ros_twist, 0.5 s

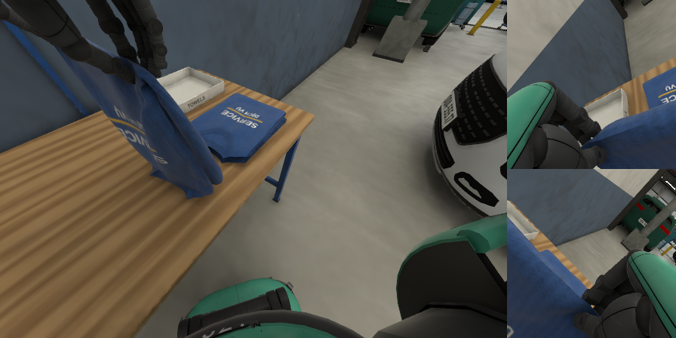R 415 56 355, 32 -18 -93, 81 -46 37, 1, tips 19 35 124, 21 53 126, 2 49 126, -13 47 122, -28 49 109. L 575 194 355, 30 -21 -93, -75 55 -37, 3, tips 14 -34 124, 22 -52 126, 3 -52 126, -13 -49 122, -28 -49 110. Base. Head -15 42. Camera 157 -25 446, 59 -19 -79, -26 -97 4

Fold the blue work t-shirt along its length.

right_twist: {linear: {x: 0.000, y: 0.000, z: 0.000}, angular: {x: 0.00, y: 0.00, z: 0.00}}
right_gripper: {position: 0.000}
right_thumb: {thumb_x: 0.000, thumb_y: 0.000, thumb_z: 0.000}
right_index: {index_x: 0.000, index_y: 0.000, index_z: 0.000}
right_middle: {middle_x: 0.000, middle_y: 0.000, middle_z: 0.000}
right_ring: {ring_x: 0.000, ring_y: 0.000, ring_z: 0.000}
right_little: {little_x: 0.000, little_y: 0.000, little_z: 0.000}
left_twist: {linear: {x: 0.000, y: 0.000, z: 0.000}, angular: {x: 0.00, y: 0.00, z: 0.00}}
left_gripper: {position: 0.000}
left_thumb: {thumb_x: 0.000, thumb_y: 0.000, thumb_z: 0.000}
left_index: {index_x: 0.000, index_y: 0.000, index_z: 0.000}
left_middle: {middle_x: 0.000, middle_y: 0.000, middle_z: 0.000}
left_ring: {ring_x: 0.000, ring_y: 0.000, ring_z: 0.000}
left_little: {little_x: 0.000, little_y: 0.000, little_z: 0.000}
cmd_vel: {linear: {x: -0.001, y: 0.001}, angular: {z: 0.000}}
head: {pan: 0.00, tilt: 0.00}
